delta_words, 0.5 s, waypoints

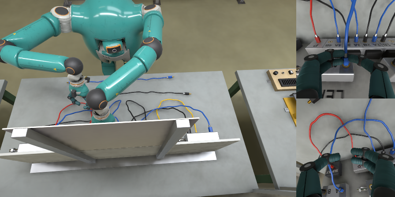R -300 785 335, -8 94 -34, 96 -1 -27, 23, tips 0 -20 130, 12 19 131, -12 20 130. L -155 745 188, 0 97 -25, 100 0 0, 8, tips 0 14 130, 12 -10 130, -12 -12 132. Base. Camera 931, 3 90 44, 100 -3 0

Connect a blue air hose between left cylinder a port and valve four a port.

R near 1 open 1t500499500i500500500m500501500 L near 14 ccw 1 close 8t500480485i500515491m500518489 B500500500
